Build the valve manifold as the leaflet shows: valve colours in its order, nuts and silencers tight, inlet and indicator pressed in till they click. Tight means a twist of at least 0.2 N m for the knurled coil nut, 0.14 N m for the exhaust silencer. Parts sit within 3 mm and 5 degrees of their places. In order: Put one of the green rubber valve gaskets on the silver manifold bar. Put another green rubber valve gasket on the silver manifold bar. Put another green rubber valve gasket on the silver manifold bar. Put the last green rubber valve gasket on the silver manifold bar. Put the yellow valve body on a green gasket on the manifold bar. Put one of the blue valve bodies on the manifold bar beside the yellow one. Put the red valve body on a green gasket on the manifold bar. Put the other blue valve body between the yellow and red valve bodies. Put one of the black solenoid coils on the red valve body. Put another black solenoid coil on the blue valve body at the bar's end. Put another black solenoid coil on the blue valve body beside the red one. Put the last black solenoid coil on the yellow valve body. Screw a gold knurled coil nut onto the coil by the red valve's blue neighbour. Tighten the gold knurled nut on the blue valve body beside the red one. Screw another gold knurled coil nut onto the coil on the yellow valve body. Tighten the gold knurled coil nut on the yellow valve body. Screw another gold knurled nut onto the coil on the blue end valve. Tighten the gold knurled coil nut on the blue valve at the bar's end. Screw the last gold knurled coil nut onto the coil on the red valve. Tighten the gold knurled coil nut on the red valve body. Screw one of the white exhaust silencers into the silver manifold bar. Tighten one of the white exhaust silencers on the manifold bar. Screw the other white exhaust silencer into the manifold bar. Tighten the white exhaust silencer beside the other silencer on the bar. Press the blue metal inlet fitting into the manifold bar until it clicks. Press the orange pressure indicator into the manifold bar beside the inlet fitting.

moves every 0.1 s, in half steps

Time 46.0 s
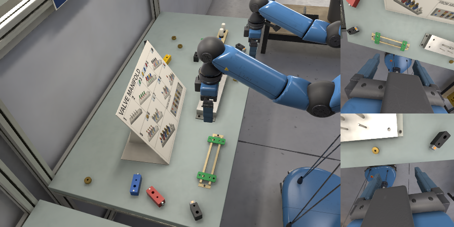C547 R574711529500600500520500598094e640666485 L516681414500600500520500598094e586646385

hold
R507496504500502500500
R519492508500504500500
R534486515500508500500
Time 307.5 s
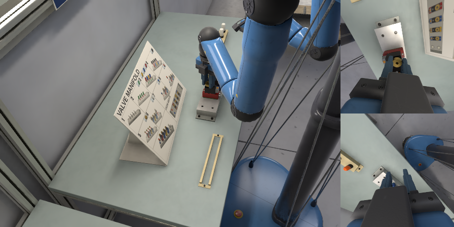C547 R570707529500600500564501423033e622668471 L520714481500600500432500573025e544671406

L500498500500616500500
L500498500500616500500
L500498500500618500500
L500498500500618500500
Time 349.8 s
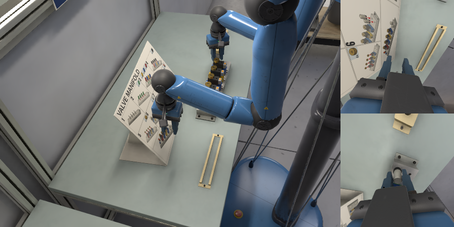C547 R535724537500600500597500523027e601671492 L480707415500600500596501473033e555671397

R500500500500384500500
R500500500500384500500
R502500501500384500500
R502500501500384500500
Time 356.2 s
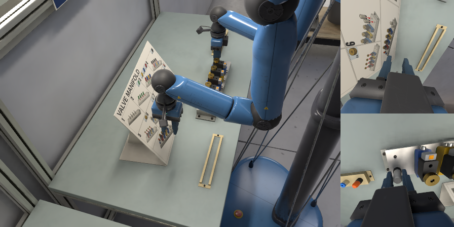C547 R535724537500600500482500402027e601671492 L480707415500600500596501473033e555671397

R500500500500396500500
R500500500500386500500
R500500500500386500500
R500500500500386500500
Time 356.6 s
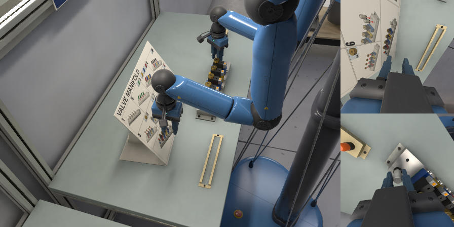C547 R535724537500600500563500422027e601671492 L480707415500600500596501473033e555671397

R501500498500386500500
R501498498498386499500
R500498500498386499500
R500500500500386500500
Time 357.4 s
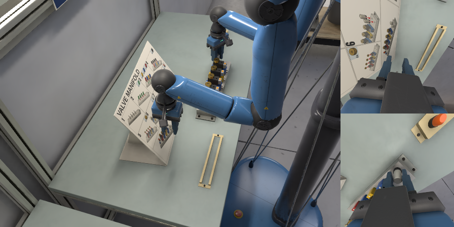C547 R535724537500600500576500565027e601671492 L480707415500600500596501473033e555671397

R502500501500490500500
hold
hold
R500498500500500500472
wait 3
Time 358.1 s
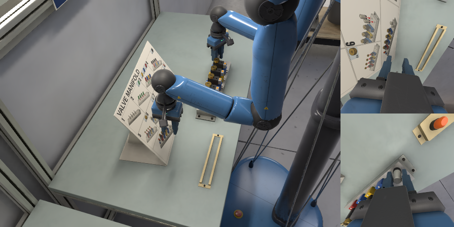C547 R536724537500600500575500566024e601671492 L480707415500600500596501473033e555671397

hold
R500500500
R500500500500524500500
R500500500500564500500
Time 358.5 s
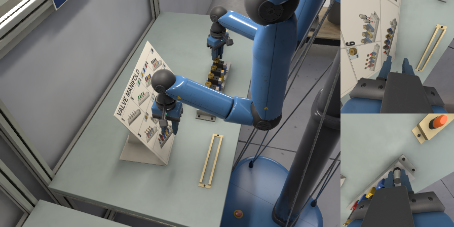C547 R535724537500600500580500560020e601671492 L480707415500600500596501473033e555671397

R500500500500590500500
R500500500500598500500
R500500500500600500500
R500500500500598500500
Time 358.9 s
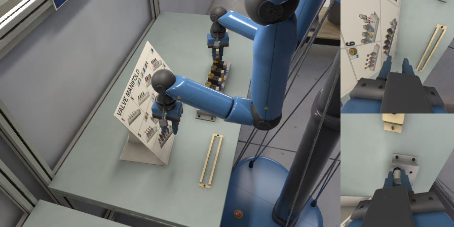C547 R536724537500600500600500493020e601671492 L480707415500600500596501473033e555671397

R500500500500598500500
R500500500500600500500
R500500500500600500500
R500500500500600500500
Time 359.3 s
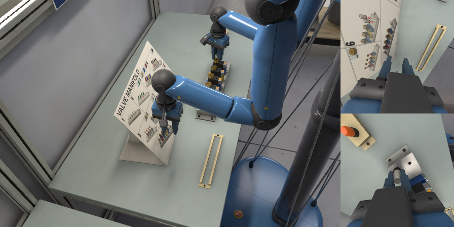C547 R536724537500600500568500427020e601671492 L480707415499600500596501473033e555671397

R500500500500600500500
R500500500500602500500
R500500500500580500500
R500500500500540500500
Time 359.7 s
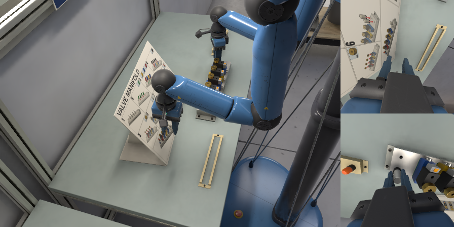C547 R536724537500600500507500400021e601671492 L480707415500600500596501473033e555671397

hold
hold
R500500500500502500510
R500500500500502500507
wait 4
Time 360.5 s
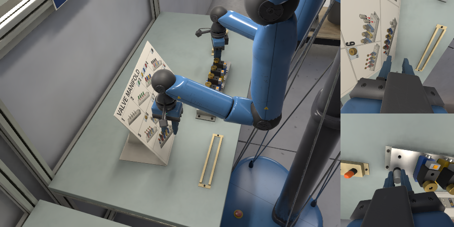C547 R536724537500600500502500400020e601671492 L480707415500600500596501473033e555671397

hold
hold
R500496500
R500480500
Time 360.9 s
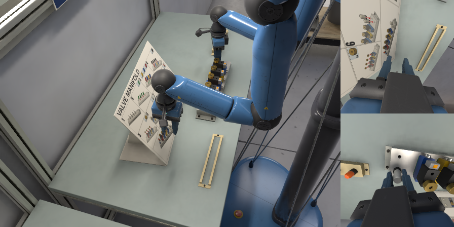C547 R536724537500600500501500400027e601671492 L480707415500600500596501473033e555671397

R502460501500498500500
R501446508500490500500
R503442521500478500500
R512450549500450500500
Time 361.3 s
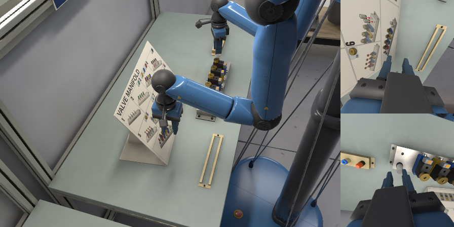C547 R536714539500600500510500400027e600671493 L480707415500600500596501473033e555671397

R517466574501424498511
R519482586501410498500
R520494592498404499500
R521504593498402499500
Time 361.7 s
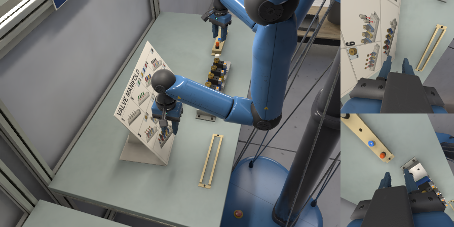C547 R540709560500600499574500433038e594669502 L480707415500600500596501473033e555671397

R521508590500402500500
R521510593503400500500
R521514593503398500500
R522518596500396500500
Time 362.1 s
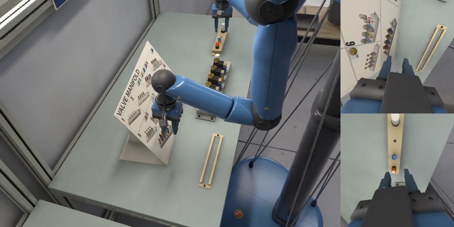C547 R545712580500600500600500503038e589666513 L480707415500600500596501473033e555671397

R522520596500396500500
R520520595502400501500
R521520593503402500500
R519518581503414500500
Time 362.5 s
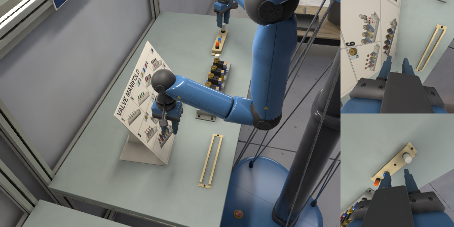C547 R549716599500600499576500565038e586659528 L480707415500600500596501473033e555671397

R514514564502430501500
R510510545502450501500
R505506528501468498500
R503502513501484498500
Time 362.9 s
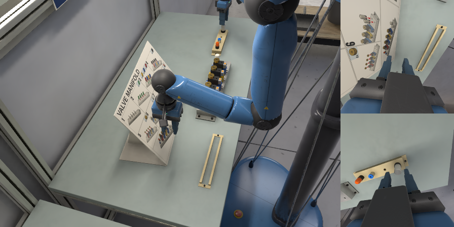C547 R552718610500600500544500590038e584654537 L480707415500600500596501473033e555671397

hold
hold
hold
hold
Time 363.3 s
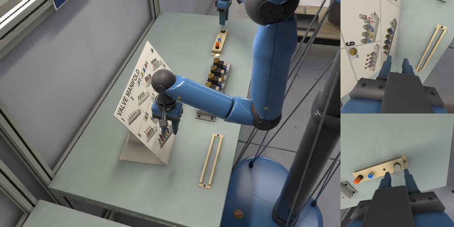C547 R552718610500600500543500590038e584653538 L480707415500600500596501473033e555671397

R500512500
R498524499
R498534499
R500536500
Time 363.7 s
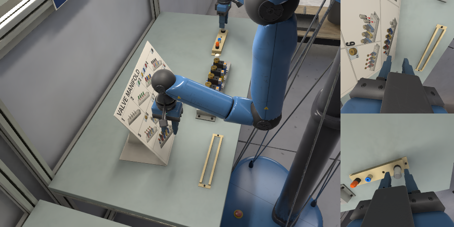C547 R552724610500600500543500590038e584653538 L480707415500600500596501473033e555671397

R500528500
R500518500502500501461
R500508500
R501502498500500500500
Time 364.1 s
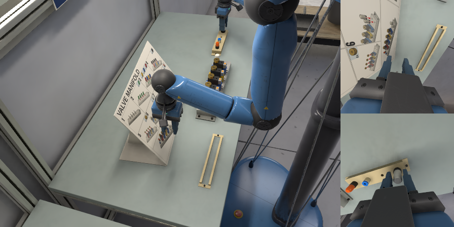C547 R552728610500600500543500590024e584653539 L480707415500600500596501473033e555671397

hold
hold
hold
R500496500
R500482500
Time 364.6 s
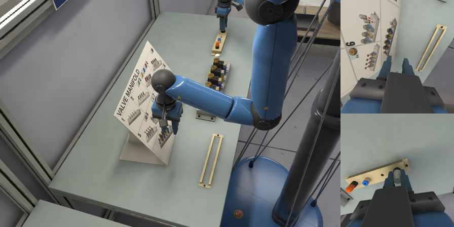C547 R552728610500600500543500590020e584653539 L480707415500600500596501473033e555671397

R500464497500496500500
R499450479500478500500
R497444453500456500500
R495448428498430499500
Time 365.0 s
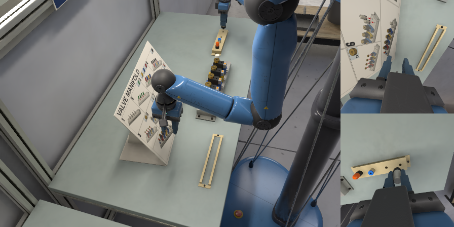C547 R551718606500600501527499596020e586657533 L480707415500600500596500473033e555671397

R493454408498408499500
R492466400498398499500
R492474397498398499500
R492480397497398500500
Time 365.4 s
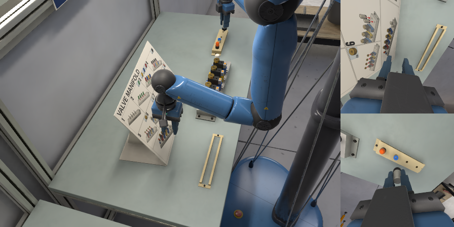C547 R550709585500600501457499590020e590665517 L480707415500600500596500473033e555671397

R492484397497396500500
R492486397498396499500
R492490397500396500500
R492496397498396499500
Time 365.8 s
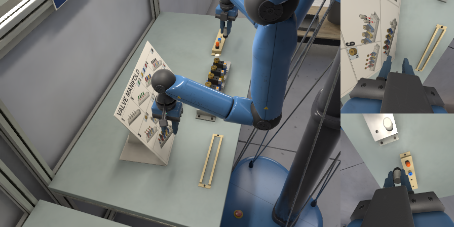C547 R548706562500600501406500533020e596670502 L480707415500600500596500473033e555671397

R492504400498398499500
R493516403497400500500
R494530407497406500500
R496546427499426502500
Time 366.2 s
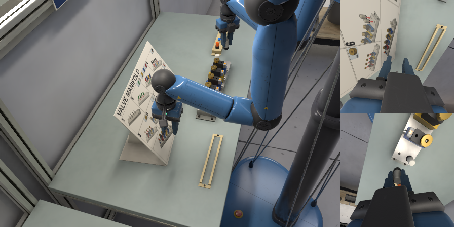C547 R547709541501600500408501460020e604671490 L480707415500600500596500473033e555671397

R495556449499448502500
R497550472500472500500
R499536489500490500500
R500518497
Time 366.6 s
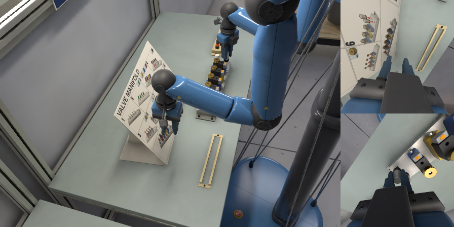C547 R546720534500600500421500438020e609671486 L480707415499600500596501473033e555671397

R500506500
hold
hold
R500506500
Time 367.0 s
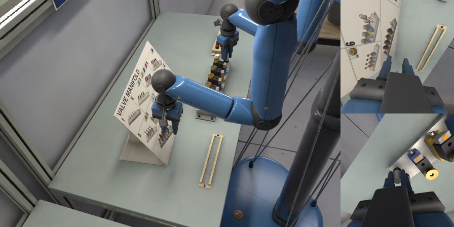C547 R546721534500600500421500438020e610671486 L480707415500600500596501473033e555671397

R500512500
R500514500
R500512500499506502500
R500508500499548502500
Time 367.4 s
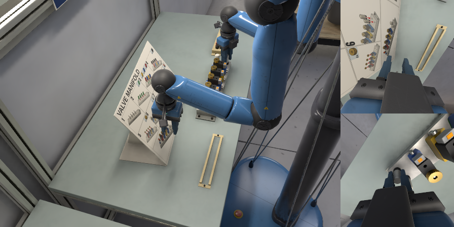C547 R546723534500600500417500444020e610671486 L480707415500600500596501473033e555671397

R500502500500594500500
R500502500500614500500
R500502500500616500500
R500502500500616500500
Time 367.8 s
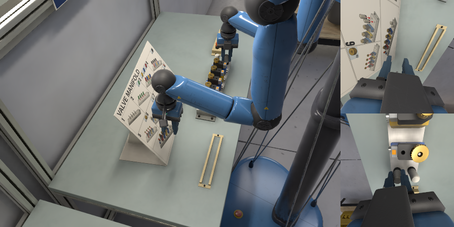C547 R546723534500600500403500525020e610671486 L480707415500600500596501473033e555671397

R500502500500616500500
R500502500500616500500
R500502500500616500500
R500502500500616500500
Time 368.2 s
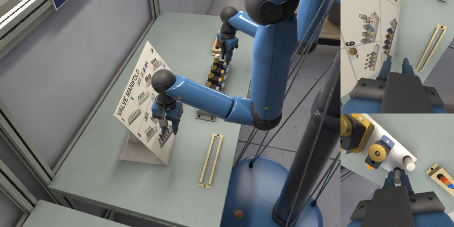C547 R546724534500600500458500591020e610671486 L480707415500600500596501473033e555671397

R500502500500616500500
R500502500500616500500
R500502500500618500500
R500502500500618500500
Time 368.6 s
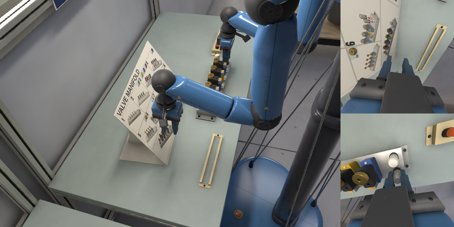C547 R546724534500600500543500590020e610671486 L480707415500600500596501473033e555671397

R500502500500616500500
R500502500500616500500
R500502500500616500500
R500502500500616500500
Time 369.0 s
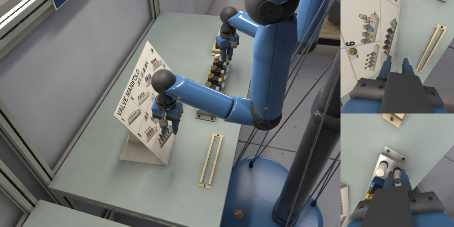C547 R546724534500600500597500524020e610671486 L480707415499600500596501473033e555671397

R500502500500618500500
R500502500500616500500
R500502500500616500500
R500502500500616500500
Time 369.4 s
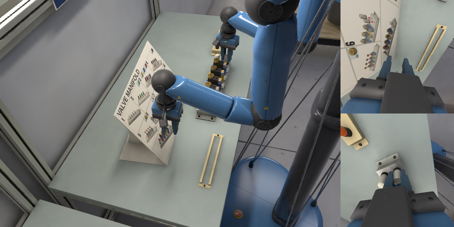C547 R546724534500600500580500440020e610671486 L480707415499600500596501473033e555671397

R500502500500616500500
R500502500500616500500
R500502500500618500500
R500502500500618500500
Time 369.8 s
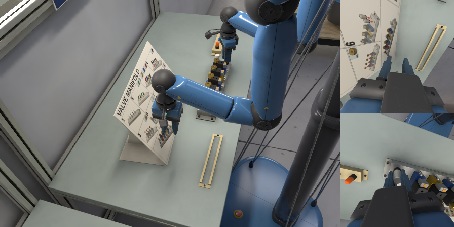C547 R546724534500600500504500400020e610671486 L480707415499600500596501473033e555671397

R500502500500608500500
R500502500500568500500
hold
hold
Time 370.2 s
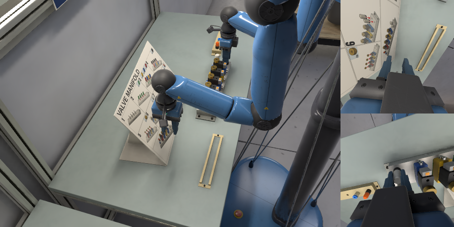C547 R546724534500600500463500407020e610671486 L480707415499600500596501473033e555671397

R500502500500500500500
hold
R500502500500500500510
R500502500500500500507
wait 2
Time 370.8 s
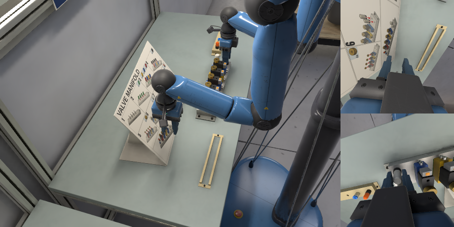C547 R546724534500600500463500407027e610671486 L480707415500600500596501473033e555671397

R500500500500490500500
R500498500500450500500
R500496500500408500500
R500496500500388500500
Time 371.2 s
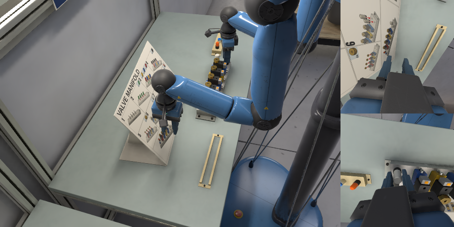C547 R546724534500600500509500400027e610671486 L480707415500600500596501473033e555671397

R500498500500384500500
R500500500500382500500
R500500500500382500500
R500500500500384500500
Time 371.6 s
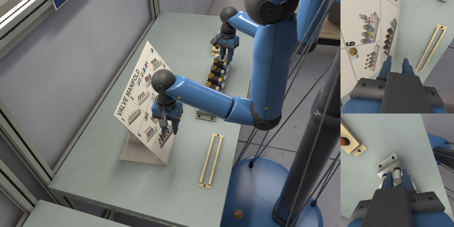C547 R546724534500600500583500445027e610671486 L480707415500600500596501473033e555671397

R500500500500384500500
R500500500500384500500
R500500500500384500500
R500500500500384500500
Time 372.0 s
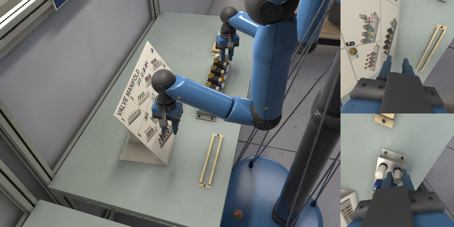C547 R546724534500600500595500530027e610671486 L480707415500600500596501473033e555671397

R500500500500384500500
R500498500498384499500
R500498500498384499500
R500500500500384500500
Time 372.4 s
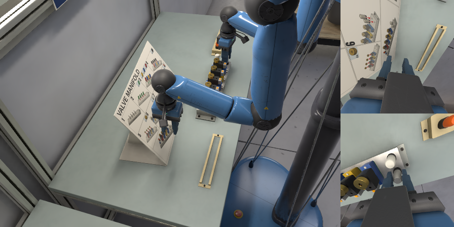C547 R546724534500600500538500593027e610671486 L480707415500600500596501473033e555671397

R500500500500384500500
R500500500500384500500
R500500500500384500500
R501500498500384500500
